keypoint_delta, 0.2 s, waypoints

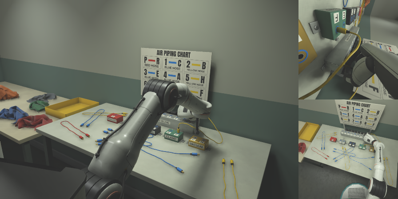R 273 507 1258, 50 47 72, -83 2 56, 0, tips 25 52 154, 26 79 156, 9 64 89, -15 61 79, -32 60 72. Base. Camera 596, 0 30 95, 100 -1 0

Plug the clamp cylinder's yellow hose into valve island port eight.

R498512496500500500500500500t504515494i503485492m500500499r500500500l501500500 B499499500
